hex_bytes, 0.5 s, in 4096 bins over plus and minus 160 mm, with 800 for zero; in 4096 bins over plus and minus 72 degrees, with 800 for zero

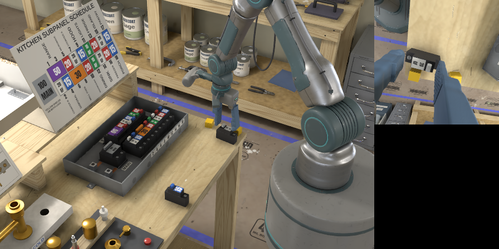R 115 1128 1450, 0 100 1, -83 -1 56, 57. Base. Camera 2065, 0 62 79, 100 0 0

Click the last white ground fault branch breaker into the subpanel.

7FD7D09128048028005E0800800800
